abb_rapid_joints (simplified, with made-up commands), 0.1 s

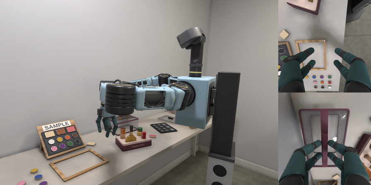R joints 96 22 -106 62 -78 80 57, 590 -150 129, 0 0 -100, -95 32 0, 14, tips 18 -15 131, 19 15 131, -19 16 131, -19 -15 131. L joints 104 74 -102 123 -87 87 -149, 403 280 171, 3 -2 -100, -95 31 -3, 50, tips 18 33 131, 19 -34 131, -19 -33 131, -19 33 131. Torso joints 690. Base. Camera -129 924 497, 48 -87 -15, -87 -49 3
T_ROB_R: MoveAbsJ [95.8,22.1,-106.4,61.7,-78.2,80.0,56.7], v10, fine, tool0;
T_ROB_R: g_MoveTo 14.2;
T_ROB_R: Set_thumb [18.5,-14.9,131.4];
T_ROB_R: Set_index [18.6,15.5,131.3];
T_ROB_R: Set_middle [-18.6,15.5,131.2];
T_ROB_R: Set_ring [-18.6,-15.5,131.1];
T_ROB_L: MoveAbsJ [103.9,73.9,-102.2,122.9,-86.8,87.0,-149.2], v10, fine, tool0;
T_ROB_L: g_MoveTo 50.1;
T_ROB_L: Set_thumb [18.0,32.7,130.6];
T_ROB_L: Set_index [18.6,-33.7,131.1];
T_ROB_L: Set_middle [-18.6,-32.7,130.6];
T_ROB_L: Set_ring [-18.6,32.8,131.0];
Set_torso [690.4];
Set_base [0.0,0.0,0.0];

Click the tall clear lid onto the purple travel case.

T_ROB_R: g_MoveTo 0.0;
T_ROB_R: Set_thumb [18.5,-8.2,129.7];
T_ROB_R: Set_index [18.6,6.1,128.6];
T_ROB_R: Set_middle [-18.6,6.1,128.5];
T_ROB_R: Set_ring [-18.6,-6.8,128.3];
T_ROB_L: g_MoveTo 50.0;
T_ROB_L: Set_thumb [18.1,33.1,130.5];
T_ROB_L: Set_index [18.6,-33.3,131.1];
T_ROB_L: Set_middle [-18.6,-32.5,130.7];
T_ROB_L: Set_ring [-18.6,32.2,130.9];
Set_base [0.0,0.1,0.0];
